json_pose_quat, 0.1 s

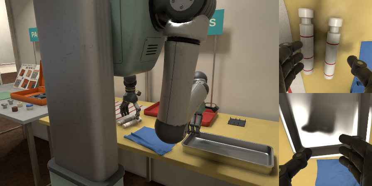R 407 -168 883, 0 0 -100, -100 3 0, 47, tips 0 -33 145, 23 32 146, 0 32 146, -23 32 147. L 465 244 859, 0 0 -100, -15 -99 0, 80, tips 0 50 145, 23 -48 147, 0 -48 146, -23 -48 147. Base. Camera -464 -425 1281, 81 53 -24, 54 -84 -2
{"right": {"position": [0.407, -0.168, 0.883], "rotation": [0.001, 0.696, -0.718, 0.001], "gripper": 0.047, "thumb": [0.000, -0.033, 0.145], "index": [0.023, 0.032, 0.146], "middle": [0.000, 0.032, 0.146], "ring": [-0.023, 0.032, 0.147]}, "left": {"position": [0.465, 0.244, 0.859], "rotation": [0.002, -0.997, 0.077, 0.000], "gripper": 0.080, "thumb": [0.000, 0.050, 0.145], "index": [0.023, -0.048, 0.147], "middle": [0.000, -0.048, 0.146], "ring": [-0.023, -0.048, 0.147]}, "base": [0.000, 0.000, 0.000]}

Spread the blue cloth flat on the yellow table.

{"right": {"position": [0.407, -0.160, 0.882], "rotation": [0.002, 0.693, -0.721, 0.001], "gripper": 0.048, "thumb": [0.000, -0.034, 0.145], "middle": [0.000, 0.032, 0.147]}, "left": {"position": [0.464, 0.231, 0.864], "rotation": [0.001, -0.999, 0.033, 0.000], "gripper": 0.068, "thumb": [0.000, 0.043, 0.145], "index": [0.023, -0.042, 0.147], "middle": [0.000, -0.041, 0.146], "ring": [-0.023, -0.042, 0.147]}}
